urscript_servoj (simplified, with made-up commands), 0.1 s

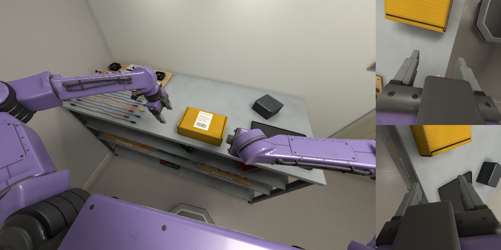R joints 105 47 76 139 -90 -100 46, 426 -110 1010, 57 -1 -82, 81 -16 57, 70. L joints 124 56 55 110 -52 -76 -28, 505 207 1011, 14 -19 -97, -98 9 -16, 70. Torso joints 769. Base. Head 13 53. Camera 122 17 1477, 59 13 -80, 22 -98 0
right: servoj([1.8305, 0.8251, 1.3283, 2.4340, -1.5696, -1.7430, 0.7988])
right: rq_move(64)
left: servoj([2.1598, 0.9696, 0.9662, 1.9281, -0.9011, -1.3303, -0.4833])
left: rq_move(66)
set_torso([0.769])
set_base([0.000, 0.000, 0.0000])
set_head([0.2191, 0.9247])

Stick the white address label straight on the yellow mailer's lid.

right: servoj([1.8289, 0.8290, 1.3273, 2.4339, -1.5726, -1.7410, 0.7954])
left: servoj([2.1711, 0.9982, 0.9589, 1.9427, -0.9069, -1.3367, -0.4943])
set_base([0.000, 0.000, 0.0003])
set_head([0.2175, 0.9230])
